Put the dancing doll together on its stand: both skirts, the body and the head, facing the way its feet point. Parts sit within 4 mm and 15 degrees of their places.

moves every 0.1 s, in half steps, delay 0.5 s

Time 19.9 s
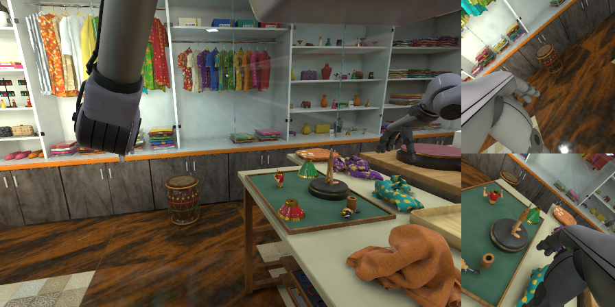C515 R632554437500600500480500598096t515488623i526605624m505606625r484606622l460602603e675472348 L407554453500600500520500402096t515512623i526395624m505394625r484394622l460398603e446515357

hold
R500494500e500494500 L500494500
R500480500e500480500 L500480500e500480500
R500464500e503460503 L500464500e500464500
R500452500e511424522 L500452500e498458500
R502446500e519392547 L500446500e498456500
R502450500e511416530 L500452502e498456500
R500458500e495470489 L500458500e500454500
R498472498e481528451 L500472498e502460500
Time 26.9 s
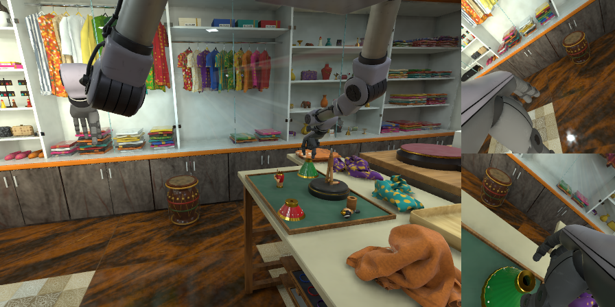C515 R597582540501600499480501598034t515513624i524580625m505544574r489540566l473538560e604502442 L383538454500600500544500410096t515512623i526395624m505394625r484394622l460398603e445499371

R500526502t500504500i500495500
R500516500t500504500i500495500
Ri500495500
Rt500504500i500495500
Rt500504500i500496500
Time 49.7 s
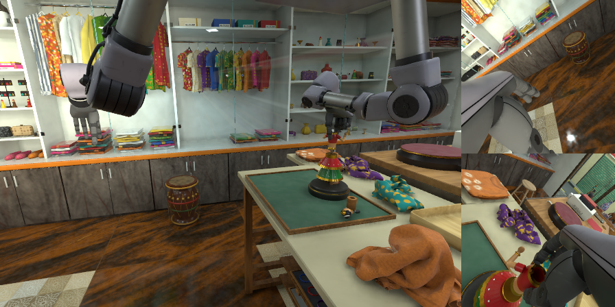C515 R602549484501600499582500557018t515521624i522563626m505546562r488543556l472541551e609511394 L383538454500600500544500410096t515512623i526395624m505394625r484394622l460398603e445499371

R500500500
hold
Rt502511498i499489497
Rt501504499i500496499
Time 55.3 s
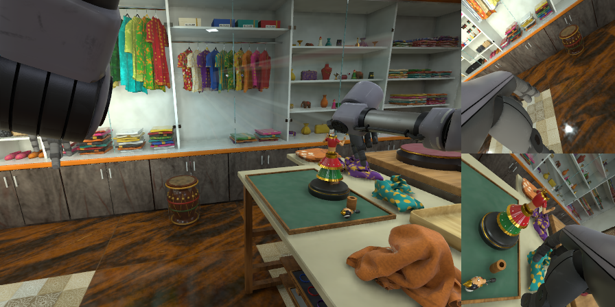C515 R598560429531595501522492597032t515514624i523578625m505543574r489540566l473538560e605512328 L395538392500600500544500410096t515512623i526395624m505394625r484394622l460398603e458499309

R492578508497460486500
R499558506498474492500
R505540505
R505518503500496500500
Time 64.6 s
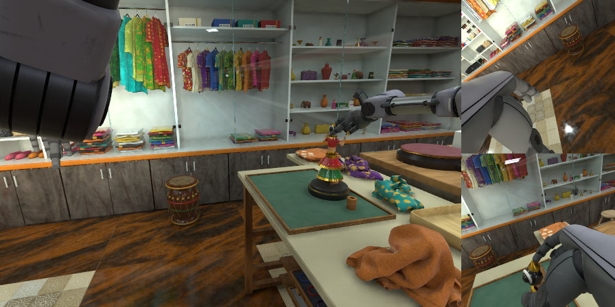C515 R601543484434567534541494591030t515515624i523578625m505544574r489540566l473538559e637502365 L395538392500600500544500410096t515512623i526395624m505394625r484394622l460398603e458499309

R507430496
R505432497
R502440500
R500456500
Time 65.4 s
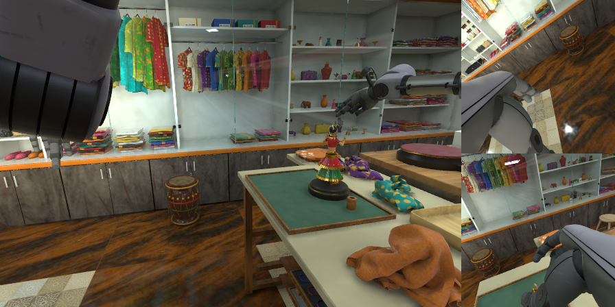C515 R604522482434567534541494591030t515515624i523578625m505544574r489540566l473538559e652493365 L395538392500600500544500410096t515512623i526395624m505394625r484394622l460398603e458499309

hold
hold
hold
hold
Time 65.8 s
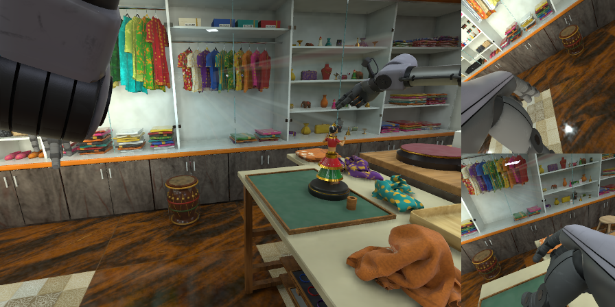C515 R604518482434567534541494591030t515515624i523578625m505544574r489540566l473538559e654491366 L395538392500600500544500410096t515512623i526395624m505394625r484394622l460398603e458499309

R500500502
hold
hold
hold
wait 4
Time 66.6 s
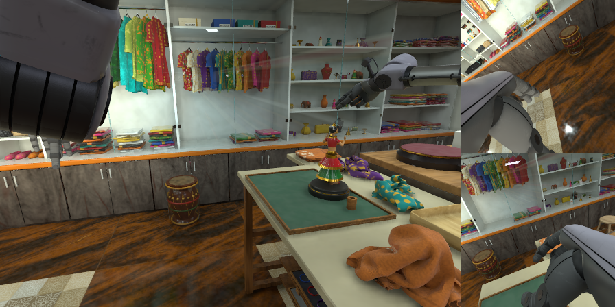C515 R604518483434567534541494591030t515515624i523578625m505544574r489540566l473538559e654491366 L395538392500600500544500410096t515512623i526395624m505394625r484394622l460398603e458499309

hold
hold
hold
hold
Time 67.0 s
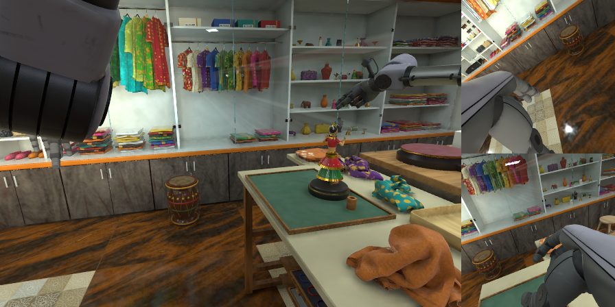C515 R604518483434567534541494591030t515515624i523578625m505544574r489540566l473538559e654491366 L395538392500600500544500410096t515512623i526395624m505394625r484394622l460398603e458499309

hold
hold
hold
hold
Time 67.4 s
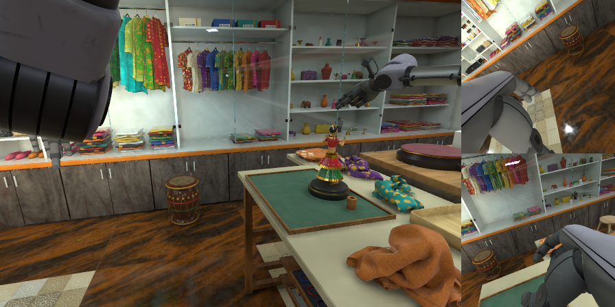C515 R604518483434567534541494591030t515515624i523578625m505544574r489540566l473538559e654491366 L395538392500600500544500410096t515512623i526395624m505394625r484394622l460398603e458499309

done
